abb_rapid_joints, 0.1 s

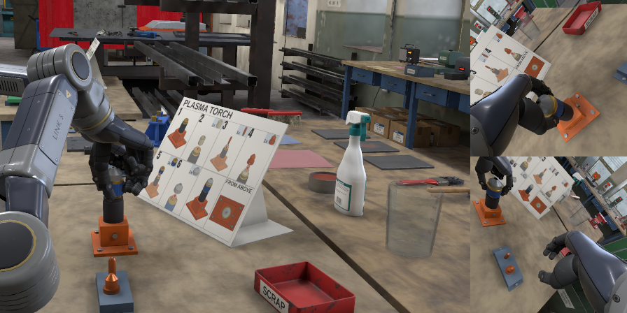R joints 60 69 -58 120 62 -94 29, 454 -217 219, 4 1 -100, 97 24 4, 31, tips 15 24 124, 24 70 125, 6 70 125, -10 40 66, -21 39 60. L joints 33 88 -91 88 71 -56 28, 569 59 135, 0 0 -100, -85 53 0, 35, tips 14 -21 124, 23 -71 126, 6 -70 126, -10 -42 56, -22 -41 52. Torso joints 617. Base. Camera 26 -1096 527, 58 78 -25, 81 -59 4
T_ROB_R: MoveAbsJ [60.3,68.7,-57.9,119.7,62.0,-94.0,28.8], vmax, fine, tool0;
T_ROB_R: g_MoveTo 30.6;
T_ROB_R: Set_thumb [14.9,24.3,124.5];
T_ROB_R: Set_index [23.6,69.9,125.2];
T_ROB_R: Set_middle [6.4,69.9,125.2];
T_ROB_R: Set_ring [-9.7,40.1,66.2];
T_ROB_R: Set_little [-21.5,39.0,59.7];
T_ROB_L: MoveAbsJ [32.9,88.2,-90.7,88.0,71.4,-55.6,28.2], vmax, fine, tool0;
T_ROB_L: g_MoveTo 34.7;
T_ROB_L: Set_thumb [14.2,-21.0,124.3];
T_ROB_L: Set_index [23.3,-71.2,125.5];
T_ROB_L: Set_middle [5.5,-70.2,125.6];
T_ROB_L: Set_ring [-9.8,-42.0,56.4];
T_ROB_L: Set_little [-21.8,-41.1,51.6];
Set_torso [616.9];
Set_base [0.0,0.0,0.0];

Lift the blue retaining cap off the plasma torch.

T_ROB_R: MoveAbsJ [60.3,69.0,-57.5,119.8,62.3,-94.3,29.0], vmax, fine, tool0;
T_ROB_R: g_MoveTo 30.7;
T_ROB_R: Set_thumb [15.0,24.1,124.5];
T_ROB_R: Set_index [23.8,70.3,125.4];
T_ROB_R: Set_middle [6.0,69.6,125.7];
T_ROB_R: Set_ring [-9.7,40.9,66.2];
T_ROB_R: Set_little [-20.5,39.1,59.7];
T_ROB_L: MoveAbsJ [28.2,90.8,-92.4,91.1,59.0,-66.4,59.7], vmax, fine, tool0;
T_ROB_L: g_MoveTo 19.9;
T_ROB_L: Set_thumb [19.1,-59.9,109.2];
T_ROB_L: Set_index [20.8,-48.0,118.4];
T_ROB_L: Set_middle [4.9,-49.2,116.5];
T_ROB_L: Set_ring [-9.8,-42.1,56.0];
T_ROB_L: Set_little [-21.2,-40.7,52.1];
Set_torso [614.9];
Set_base [0.1,-0.1,0.0];
